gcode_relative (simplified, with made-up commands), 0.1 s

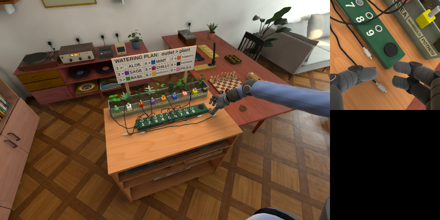R 872 -470 110, 48 25 -84, 80 -51 31, 27, tips 0 -26 159, 15 24 160, -15 24 160. Base. Camera 136 -21 920, 68 -9 -73, -14 -99 -1

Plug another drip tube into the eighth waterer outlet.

G91 G1 X-1.7 Y-9.8 Z-8.5 A-2.7 B2.6 C1.9 S27.6
